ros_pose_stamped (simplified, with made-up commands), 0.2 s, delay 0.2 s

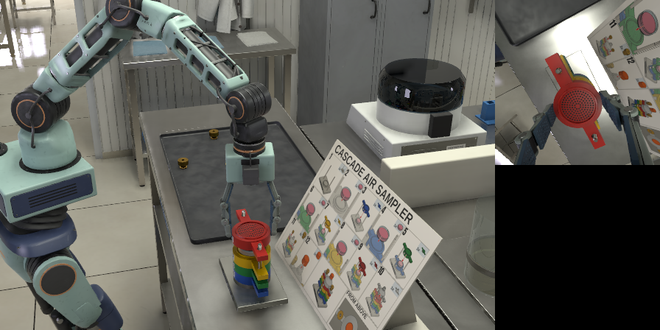R 263 -528 150, 1 0 -100, 84 -55 1, 80. Base. Camera -413 -1474 910, 51 72 -47, 81 -58 -1
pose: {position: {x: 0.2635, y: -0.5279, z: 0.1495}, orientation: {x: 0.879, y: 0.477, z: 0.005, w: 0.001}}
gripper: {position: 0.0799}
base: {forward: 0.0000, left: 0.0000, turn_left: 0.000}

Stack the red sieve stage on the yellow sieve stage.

pose: {position: {x: 0.2638, y: -0.5287, z: 0.1393}, orientation: {x: 0.879, y: 0.476, z: 0.001, w: -0.006}}
gripper: {position: 0.0677}
